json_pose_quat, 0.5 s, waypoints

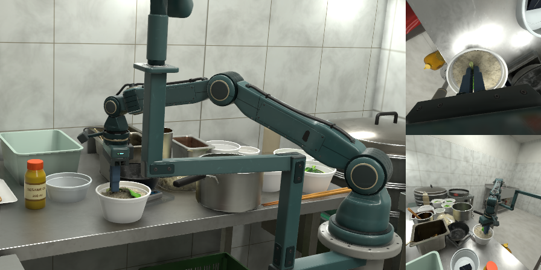R 540 355 889, 0 0 -100, 99 -16 0, 5. Camera -854 919 1409, 84 -50 -24, -49 -87 7
{"arm": {"position": [0.540, 0.355, 0.889], "rotation": [0.001, 0.762, 0.648, 0.001], "gripper": 0.005}}

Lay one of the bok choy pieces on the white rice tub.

{"arm": {"position": [0.541, 0.356, 0.889], "gripper": 0.029}}
